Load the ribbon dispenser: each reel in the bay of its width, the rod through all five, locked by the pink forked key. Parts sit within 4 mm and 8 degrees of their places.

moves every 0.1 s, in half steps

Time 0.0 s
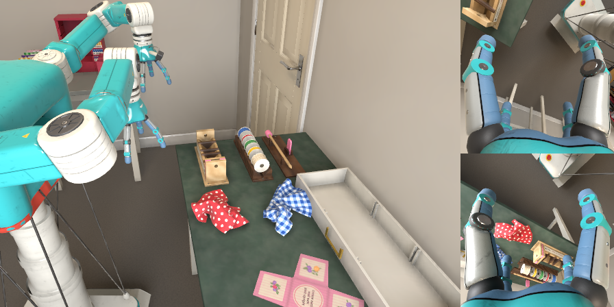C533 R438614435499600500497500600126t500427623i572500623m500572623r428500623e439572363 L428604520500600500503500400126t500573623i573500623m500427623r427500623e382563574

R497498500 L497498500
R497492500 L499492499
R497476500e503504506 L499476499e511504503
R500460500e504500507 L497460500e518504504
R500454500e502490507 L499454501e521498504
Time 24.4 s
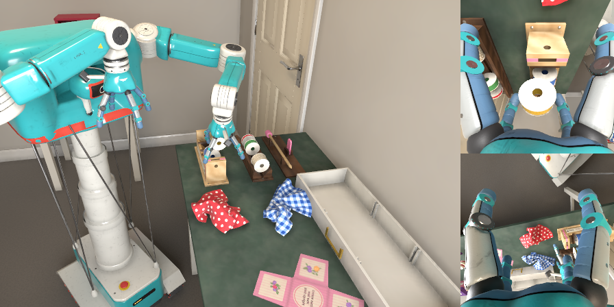C533 R429602452499600500570500572126t500427623i572500623m500572623r428500623e380569402 L490650490494597525448518417120t500588615i588500615m500454624r453500625e500592549

L480522492
L493516499
hold
L499498501
hold
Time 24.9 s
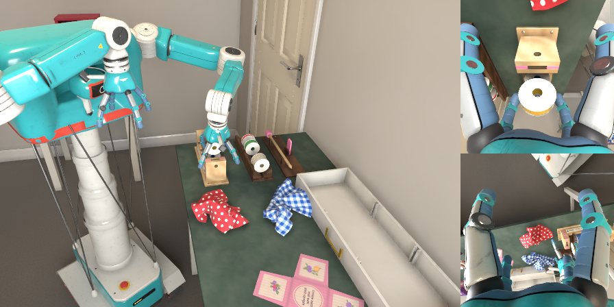C533 R429602452499600500570500572126t500427623i572500623m500572623r428500623e380569402 L487653489493597525448518417120t500588615i588500615m500454624r453500625e499594547

L499500501
L499516501
L499534501
L499548501
L500552500
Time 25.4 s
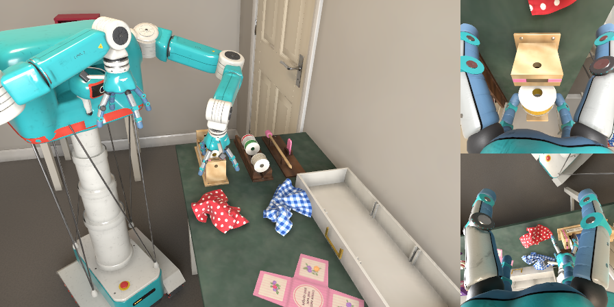C533 R429602452499600500570500572126t500427623i572500623m500572623r428500623e380569402 L487662489493597525448518417120t500588615i588500615m500454624r453500625e498597547

L500546503
L499532501
L499516501
hold
hold
hold
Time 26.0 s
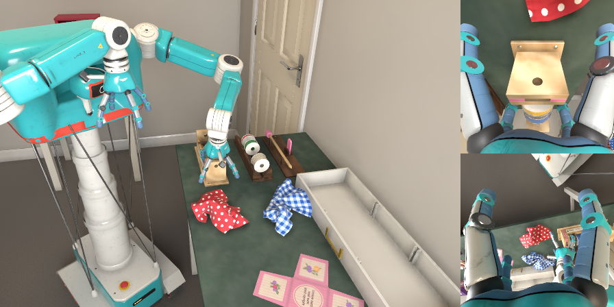C533 R429602452499600500570500572126t500427623i572500623m500572623r428500623e380569402 L487668489493597525448518417120t500588615i588500615m500454624r453500625e497601546

Lm500490499r490500499
hold
Lm500490499r490500499
L499498501m500491499r491500499
Lm500495500r496500500
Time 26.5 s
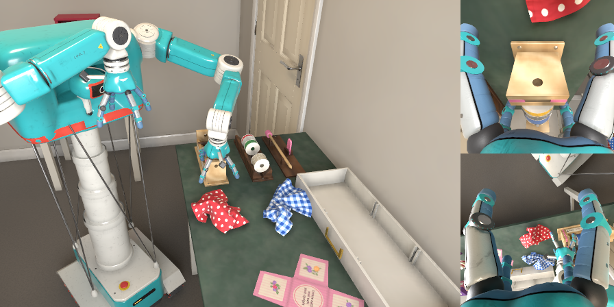C533 R429602452499600500570500572126t500427623i572500623m500572623r428500623e380569402 L487668489493597525448518416126t500588615i588500615m500443623r442500624e497601546

Lm500498500r499500500
hold
Lm500501500r501500499
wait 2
L499476501
L500452500
L504430501
L513424504
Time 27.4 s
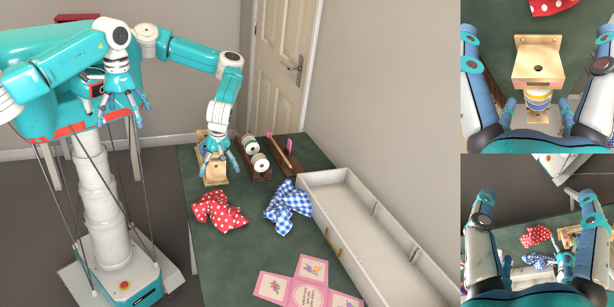C533 R429602452499600500570500572126t500427623i572500623m500572623r428500623e380569402 L488660489493597525448518417126t500588615i588500615m500442623r442500623e498597547

L536440506
L558468508
L589492513
L615506515
L624512518
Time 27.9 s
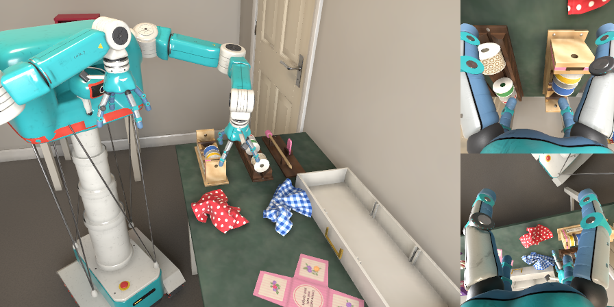C533 R429602452499600500570500572126t500427623i572500623m500572623r428500623e380569402 L508653491493597525448518416126t500588615i588500615m500442623r442500623e500591549

L615516515
L591526512
L563538510
L533558506
L511572503
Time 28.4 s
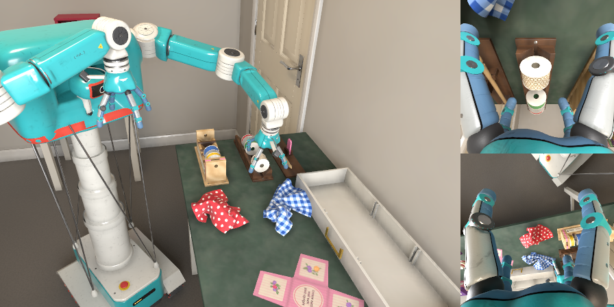C533 R429602452499600500570500572126t500427623i572500623m500572623r428500623e380569402 L530663494493597525448518416126t500588615i588500615m500442623r442500623e498595542

L501564501
L499544501
L499522501
hold
hold
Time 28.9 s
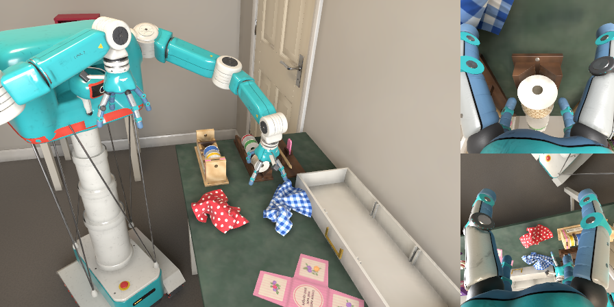C533 R429602452499600500570500572126t500427623i572500623m500572623r428500623e380569402 L530674494493597525448518417126t500588615i588500615m500442623r442500623e496600539

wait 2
Lm500507500r508500500
Lm500510501r510500501
L497498500m500510501r510500501
Lm500510500r510500500
Lm500508500r508500500
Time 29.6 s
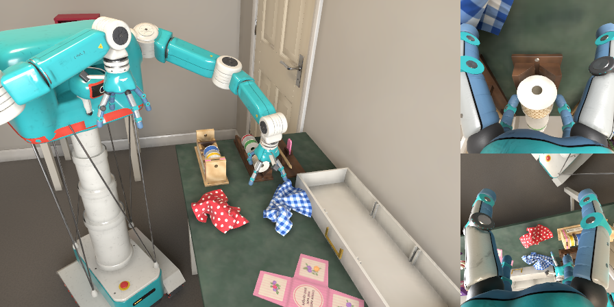C533 R429602452499600500570500572126t500427623i572500623m500572623r428500623e380569402 L530674494493597525448518417123t500588615i588500615m500451624r452500624e496600539

Lm500509500r508500500
Lm500510499r510500499
hold
Lm500510499r510500499
Lr510500499
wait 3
L499494501
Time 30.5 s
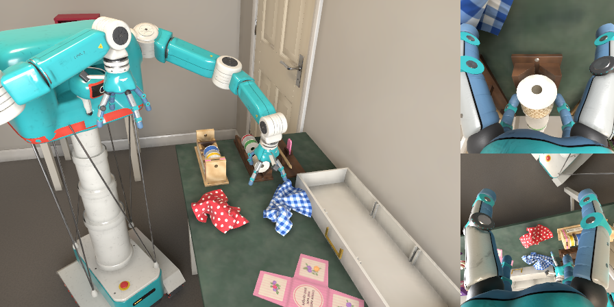C533 R429602452499600500570500572126t500427623i572500623m500572623r428500623e380569402 L530674494493597525448518417121t500588615i588500615m500453624r454500623e496600539

L499478501
L499458501
L494432503
L487416507
L471422516
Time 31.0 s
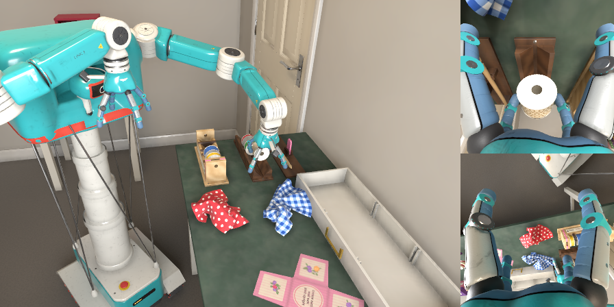C533 R429602452499600500570500572126t500427623i572500623m500572623r428500623e380569402 L528659495494597525448518417121t500588615i588500615m500453624r454500623e499594544

L450438527
L425460539
L402478548
L390488552
L385492554
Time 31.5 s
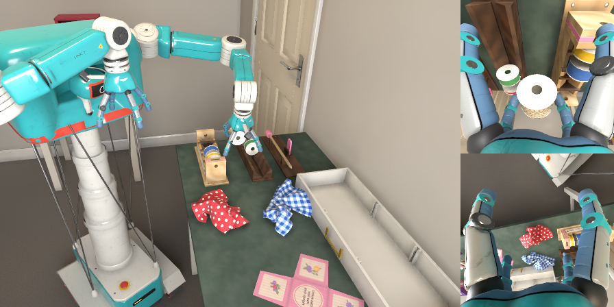C533 R429602452499600500570500572126t500427623i572500623m500572623r428500623e380569402 L507651505494597525448518417121t500588615i588500615m500453624r454500623e501588562

L390494552
L398494549
L415498540
L436504530
L461514518501500501500
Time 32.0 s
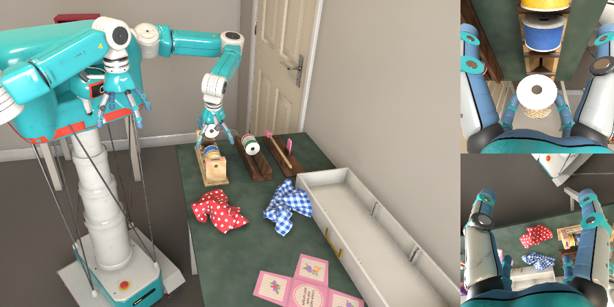C533 R429602452499600500570500572126t500427623i572500623m500572623r428500623e380569402 L482651518494597525448518417121t500588615i588500615m500453624r454500623e499587574

L482522508
L492516503
hold
L499498501
hold
L500500500
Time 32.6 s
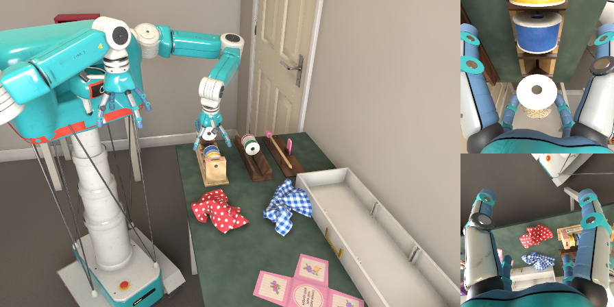C533 R429602452499600500570500572126t500427623i572500623m500572623r428500623e380569402 L480654518493596525448518417121t500588615i588500615m500453624r454500623e499589574

L500514500501500501500
L497532500503502500500
L497544500
L499548501
L499542501
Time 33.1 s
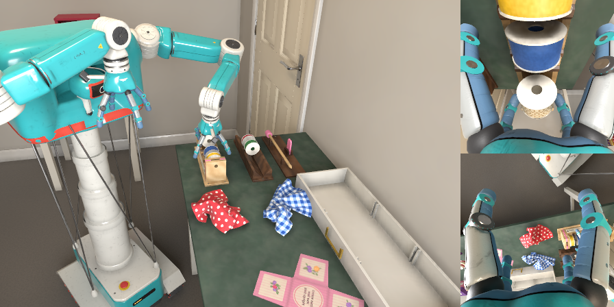C533 R429602452499600500570500572126t500427623i572500623m500572623r428500623e380569402 L480664518493596527447519417121t500588615i588500615m500453624r454500623e498594572

L499532501
L500516500
hold
hold
hold
Lm500490499r490500499
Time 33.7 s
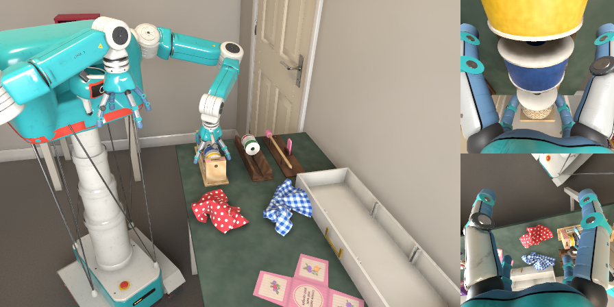C533 R429602452499600500570500572126t500427623i572500623m500572623r428500623e380569402 L480668518493596527447520417121t500588615i588500615m500453623r454500623e498597572

hold
Lm500490499r490500499
Lm500493499r492500499
Lm500496500r496500500
Lm500499501r498500501
hold
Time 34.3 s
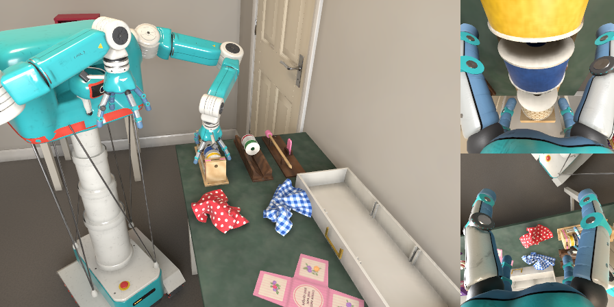C533 R429602452499600500570500572126t500427623i572500623m500572623r428500623e380569402 L480668518493596527447519417126t500588615i588500615m500442623r442500623e498597572

hold
hold
L499476501
L499452501
L503432503
L513424507
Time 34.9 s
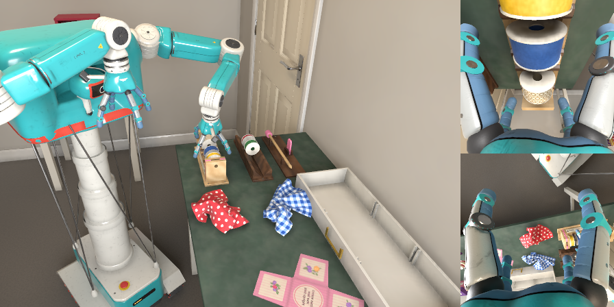C533 R429602452499600500570500572126t500427623i572500623m500572623r428500623e380569402 L480660518494596527447519417126t500588615i588500615m500442624r442500623e499592573

L533440515
L557466524
L587492533499498501500
L609508542
L616512546
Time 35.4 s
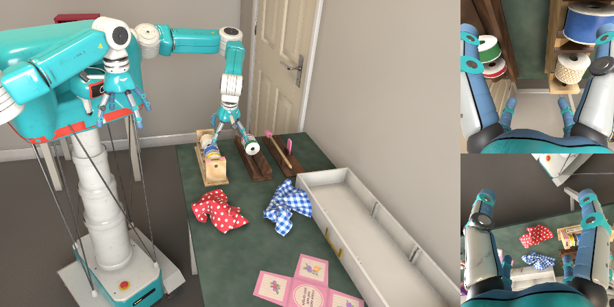C533 R429602452499600500570500572126t500427623i572500623m500572623r428500623e380569402 L499653525493596526448519417126t500588615i588500615m500442624r442500623e497584581

L610514544499500499500
L589524534
L560540524499500499500
L530560512
L510572504
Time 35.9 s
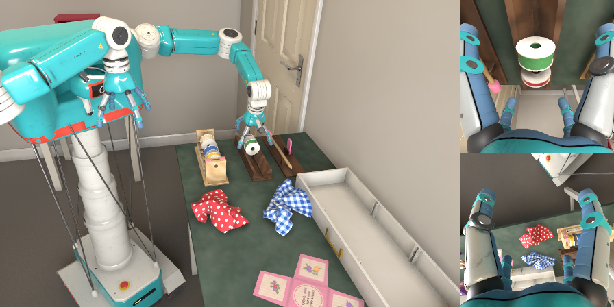C533 R429602452499600500570500572126t500427623i572500623m500572623r428500623e380569402 L520663533493597525448518416126t500588615i588500615m500442624r442500623e497587582

L500564500
L499546501
L499522501
hold
hold
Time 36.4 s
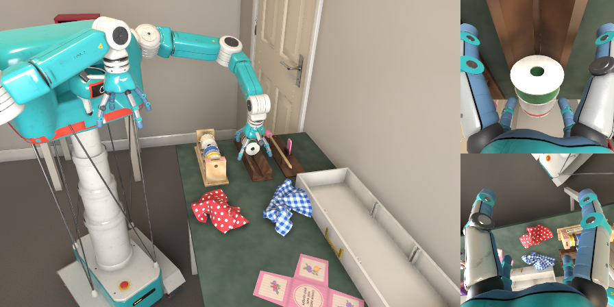C533 R429602452499600500570500572126t500427623i572500623m500572623r428500623e380569402 L520674533493597525448518416126t500588615i588500615m500442624r442500623e497593580

L499496501
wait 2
Lm500510501r510500501
hold
Lm500510501r510500501
Lm500508500r509500500
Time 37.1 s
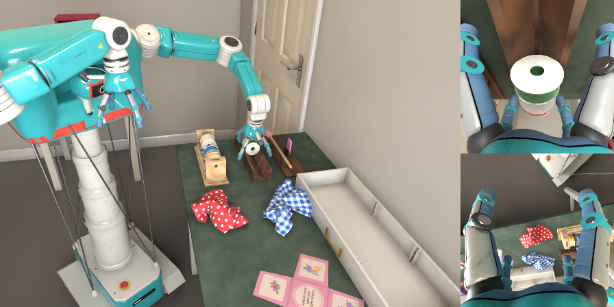C533 R429602452499600500570500572126t500427623i572500623m500572623r428500623e380569402 L520674533493597525448518416123t500588615i588500615m500451625r451500624e497593580

hold
Lm500508500r507500500
Lm500509500r509500500
Lm500510500r510500500
Lm500510499
Lr510500499
hold
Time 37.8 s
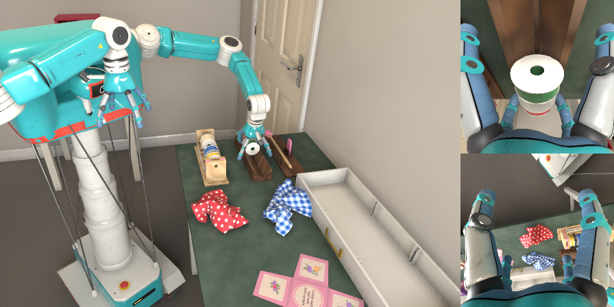C533 R429602452499600500570500572126t500427623i572500623m500572623r428500623e380569402 L520674533493597525448518416121t500588615i588500615m500454624r454500624e497593580

hold
hold
L499494501
L499478501
L499456499
L493430496
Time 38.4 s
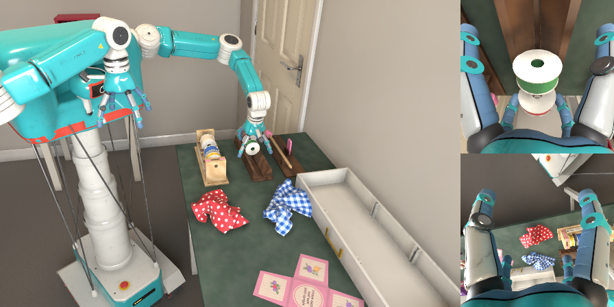C533 R429602452499600500570500572126t500427623i572500623m500572623r428500623e380569402 L520669532493597525448518416121t500588615i588500615m500453624r454500624e497591581

L486414492
L467422480
L447440466
L422462448
L405480435
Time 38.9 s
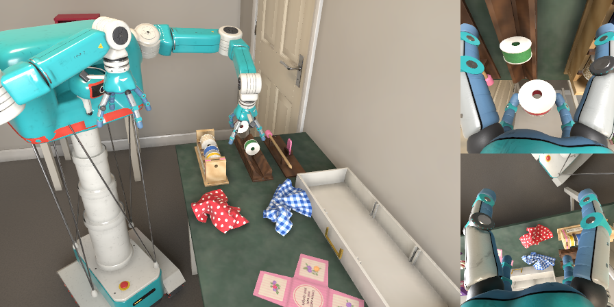C533 R429602452499600500570500572126t500427623i572500623m500572623r428500623e380569402 L509652525494597525448518416121t500588615i588500615m500453624r454500624e498584581

L396488429e513516446
L399492435
L415496444
L437502459
L460514476
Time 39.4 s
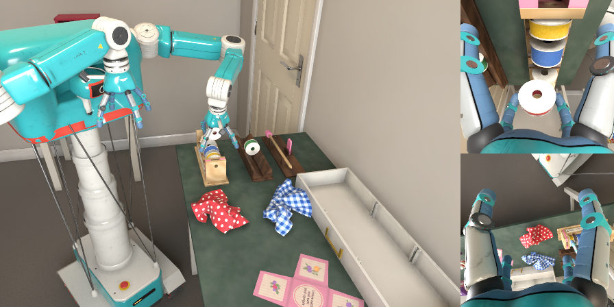C533 R429602452499600500570500572126t500427623i572500623m500572623r428500623e380569402 L485651509493597525448518416121t500588615i588500615m500453624r454500624e500589566

L480524489
L494516497
L499504501
hold
L499498501
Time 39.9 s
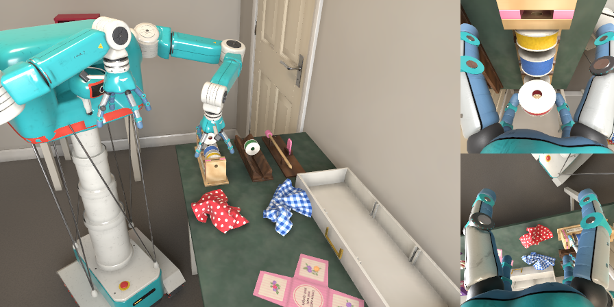C533 R429602452499600500570500572126t500427623i572500623m500572623r428500623e380569402 L483655508493597525448518416121t500588615i588500615m500453624r454500624e500592564

L500500500
L499514501
L499530504
L499544504500502500500
L499548501
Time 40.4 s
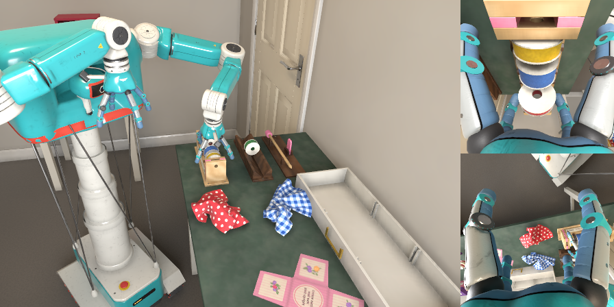C533 R429602452499600500570500572126t500427623i572500623m500572623r428500623e380569402 L483662508493597525447518417121t500588615i588500615m500453624r454500624e499595564

L499544501
L499530501
L499514501
hold
hold
L500500500m500490499r490500499
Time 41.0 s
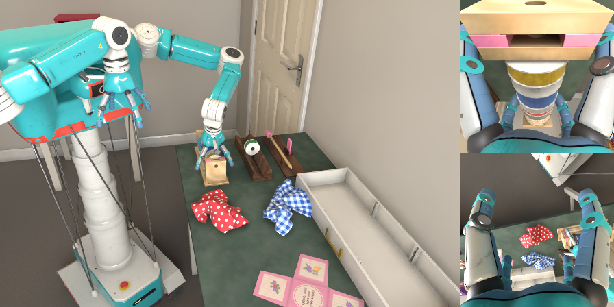C533 R429602452499600500570500572126t500427623i572500623m500572623r428500623e380569402 L483668508493597525448518417121t500588615i588500615m500453624r454500624e498599564

hold
Lm500490499r490500499
Lm500492499r492500499
Lm500496500r496500500
L499496501m500499500
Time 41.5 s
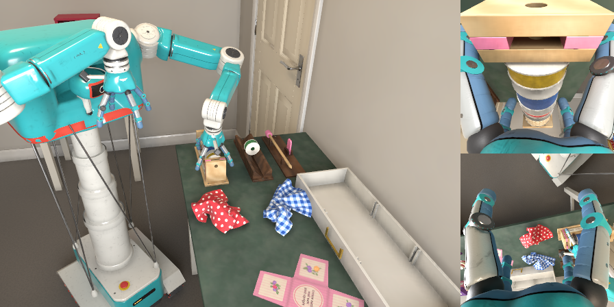C533 R429602452499600500570500572126t500427623i572500623m500572623r428500623e380569402 L483668508493597525447518417126t500588615i588500615m500442623r441500623e498599564

hold
Lr501500500
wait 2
L499476501
L499452501
L503432503
L511424505
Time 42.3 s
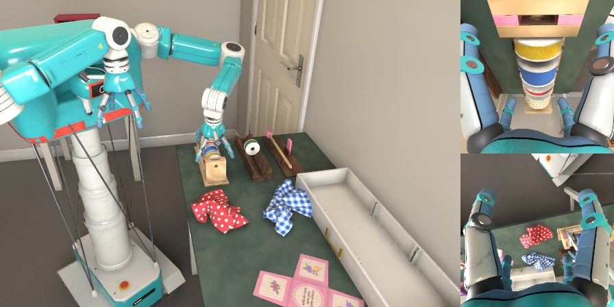C533 R429602452499600500570500572126t500427623i572500623m500572623r428500623e380569402 L483658508493597525447518417126t500588615i588500615m500442623r442500623e499595565

L534440513
L559466520
L588490529
L610506535
L617514539
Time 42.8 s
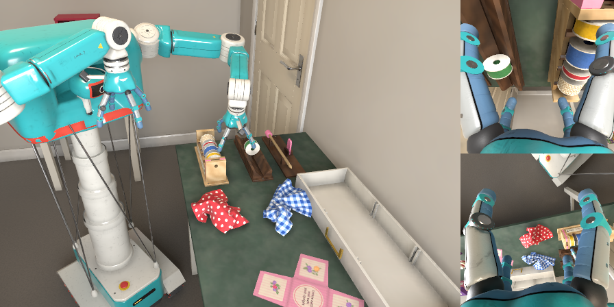C533 R429602452499600500570500572126t500427623i572500623m500572623r428500623e380569402 L505653515493597525447518417126t500588615i588500615m500442623r442500623e499587571

L613516538
L588524529
L560538521
L531558510
L510572504
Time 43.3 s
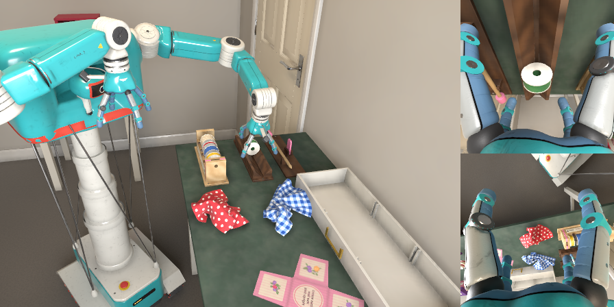C533 R429602452499600500570500572126t500427623i572500623m500572623r428500623e380569402 L523665520493597525447518417126t500588615i588500615m500442623r442500623e499591571

L500564500
L497546500
L497522500499498499500
hold
hold
hold
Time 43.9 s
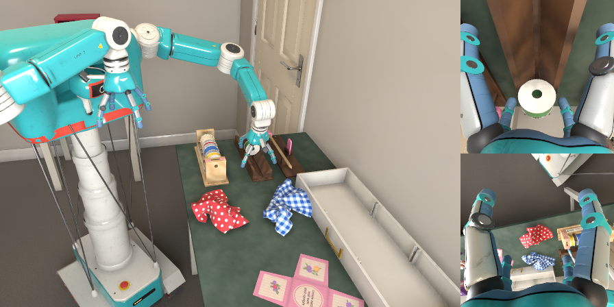C533 R429602452499600500570500572126t500427623i572500623m500572623r428500623e380569402 L523674520493597525448518416126t500588615i588500615m500442623r442500623e498597569

Lm500510501r510500501
hold
Lm500510501r510500501
Lm500509500r509500500
Lm500508500
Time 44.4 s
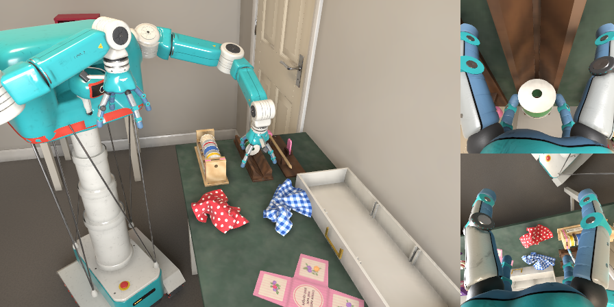C533 R429602452499600500570500572126t500427623i572500623m500572623r428500623e380569402 L523674520493597525448518416122t500588615i588500615m500452624r453500624e498596569

Lm500510500r507500500
Lm500510500r509500500
Lr510500500
Lm500510499r510500499
Lr510500499
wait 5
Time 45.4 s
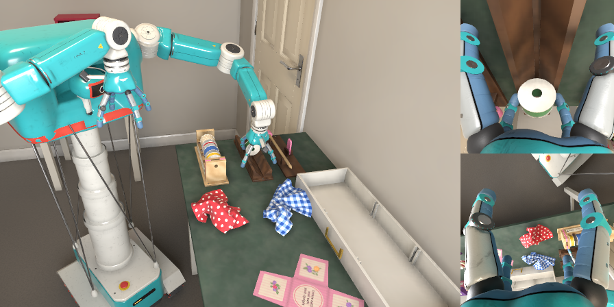C533 R429602452499600500570500572126t500427623i572500623m500572623r428500623e380569402 L523674520493597525448518416121t500588615i588500615m500453624r454500624e498596569

L499494501
L499478501
L499454501
L493428502
L483412503
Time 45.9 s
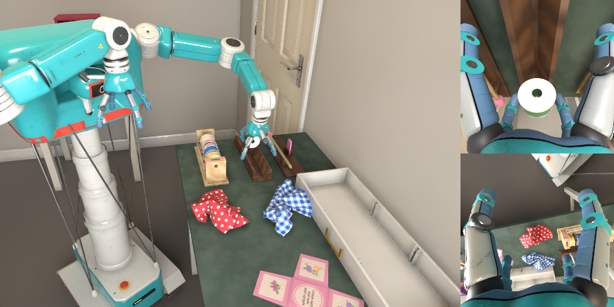C533 R429602452499600500570500572126t500427623i572500623m500572623r428500623e380569402 L522662520493597524448518416121t500588615i588500615m500453624r454500624e499592571

L459420508
L432438513
L404460520
L383478522
L376486523
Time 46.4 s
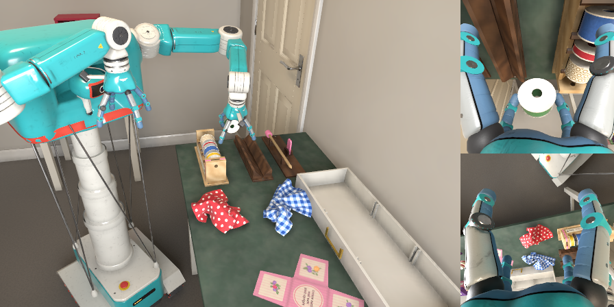C533 R429602452499600500570500572126t500427623i572500623m500572623r428500623e380569402 L499650525494597525448518416121t500588615i588500615m500453624r454500624e497583581

L379488523
L400492518
L424500513501500501500e500498500
L452514507
L477522503
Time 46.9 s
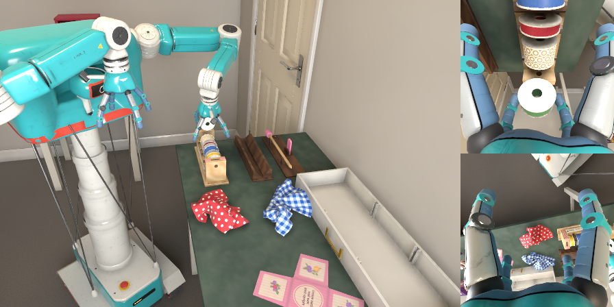C533 R429602452499600500570500572126t500427623i572500623m500572623r428500623e380569402 L478651529493597525448518417121t500588615i588500615m500453624r454500624e496582584

L492518503
hold
L497498500
hold
L500500500
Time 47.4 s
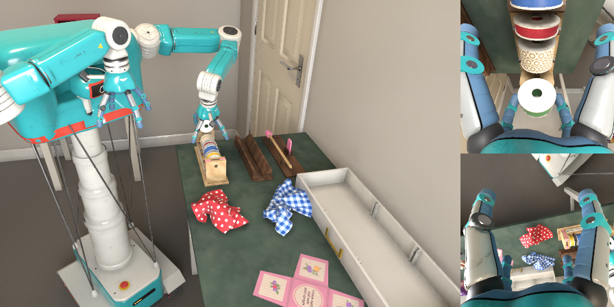C533 R429602452499600500570500572126t500427623i572500623m500572623r428500623e380569402 L477653529493596525448518416121t500588615i588500615m500453624r454500624e496584584

L500514500501500501500
L499532501504500501500
L499548501
L499556501
L499548501
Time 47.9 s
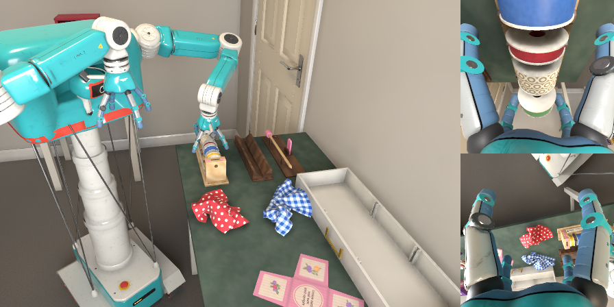C533 R429602452499600500570500572126t500427623i572500623m500572623r428500623e380569402 L477665529492596527448519417121t500588615i588500615m500453624r454500624e496590582

L499532501
L499516501
hold
hold
Lm500492500r491500500
Lm500490499r490500499
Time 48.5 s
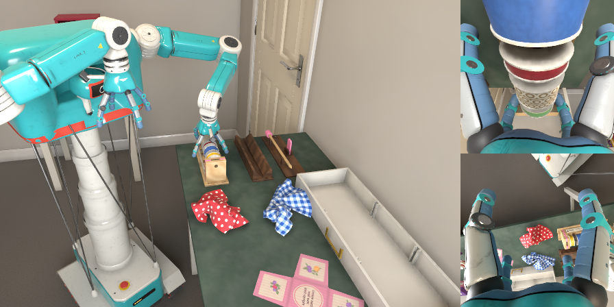C533 R429602452499600500570500572126t500427623i572500623m500572623r428500623e380569402 L477668529492596527448519417122t500588615i588500615m500452624r453500624e496593581

Lm500490499r490500499
Lm500490499r490500499
Lm500495500r494500500
Lm500499500r498500500
hold
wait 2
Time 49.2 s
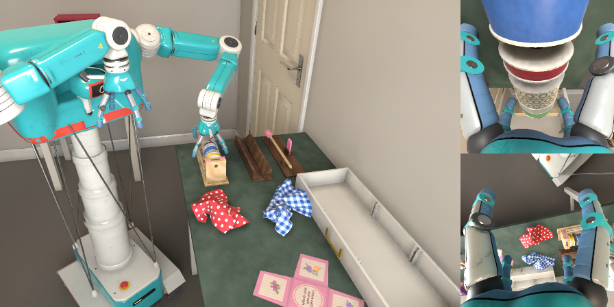C533 R429602452499600500570500572126t500427623i572500623m500572623r428500623e380569402 L477668529492596527448519417126t500588615i588500615m500441623r442500623e496593581

L500476500t500478509i477500509m500508500r507500500
L501452501t500473509i473500509m500511500r511500500
L507434507496496502500i476500507m500511500r511500500
L516428515489488503500t500487501i484500502m500511500r511500500
L529444528480478506500t500493500i488500500m500512500r511500500
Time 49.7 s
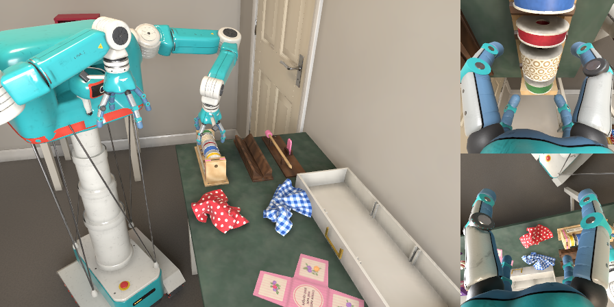C533 R429602452499600500570500572126t500427623i572500623m500572623r428500623e380569402 L479656530490597523451516414095t500561624i561500623m500453623r453500623e495584587

L542466540473470511500t500494500i489500500m500512500r512500500
L554488548465462514500t500493500i489500500m500512500r512500500
L561502555461456515500t500491500i488500500m500512500r512500500
L564508558459454514500t500488500i488500500m500511500r511500500
L565508556459454514500t500488500i488500500m500506500r506500500
